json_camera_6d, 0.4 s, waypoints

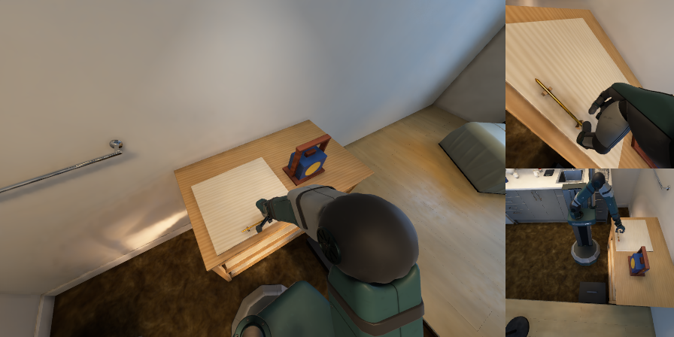R 60 218 772, 21 69 69, -48 -55 69, 9, tips 17 30 106, 18 64 108, 6 43 74. Base. Head 58 52. Camera 815, 0 -61 -79
{"arm": {"position": [0.060, 0.218, 0.772], "rotation": [-0.853, 0.477, -0.212, -0.477, -0.547, 0.688], "gripper": 0.009, "thumb": [0.017, 0.030, 0.106], "index": [0.018, 0.064, 0.108], "middle": [0.006, 0.043, 0.074]}, "base": [0.000, 0.000, 0.000], "head": [1.012, 0.909]}

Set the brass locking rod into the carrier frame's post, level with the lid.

{"arm": {"position": [0.058, 0.249, 0.817], "rotation": [-0.854, 0.476, -0.211, -0.475, -0.548, 0.688], "gripper": 0.009, "thumb": [0.017, 0.029, 0.106], "index": [0.018, 0.064, 0.108], "middle": [0.006, 0.043, 0.074]}, "base": [0.000, 0.000, 0.001], "head": [1.009, 0.909]}
